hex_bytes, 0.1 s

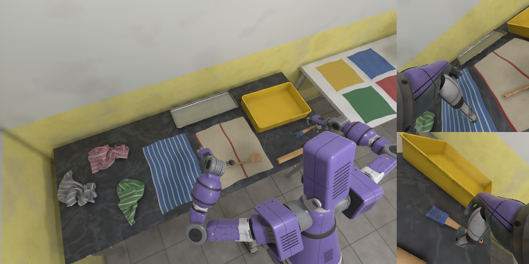R 754 1249 732, 0 100 0, -44 1 90, 21, tips 16 22 107, 17 72 108, 6 43 74, -10 40 66. L 47 1050 413, 0 100 0, 39 0 -92, 96, tips 15 12 123, 21 -106 124, 4 -106 125, -12 -107 122. Base. Camera 1308, 0 87 49, 100 0 0

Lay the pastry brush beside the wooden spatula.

800800800800800800C708008008008008008008008008008008008008008008008008008000008008008008008008008008008008008008007FC78C7FD
